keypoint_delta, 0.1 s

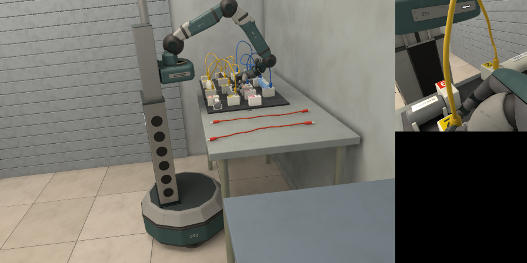R 166 472 1667, -52 68 -52, -70 3 72, 3, tips 16 34 124, 16 59 125, 7 45 63. Base. Camera 1371, -4 39 92, 100 10 0

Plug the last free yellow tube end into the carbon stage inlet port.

R499505500497501503503501496t501507498i501493498m500500500
